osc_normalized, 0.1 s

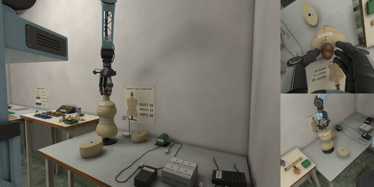R 707 -7 360, 0 0 -100, 72 70 0, 45, tips 0 -35 176, 30 34 178, 0 33 178, -30 34 178. Camera -273 -475 415, 97 23 -6, 23 -97 0

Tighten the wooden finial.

[-0.006, -0.004, 0.017, 0.000, 0.000, 0.000, 0.41, 0.000, 0.008, 0.000, 0.000, 0.000, 0.000, 0.000, 0.000, 0.000, 0.000, -0.006, 0.000]
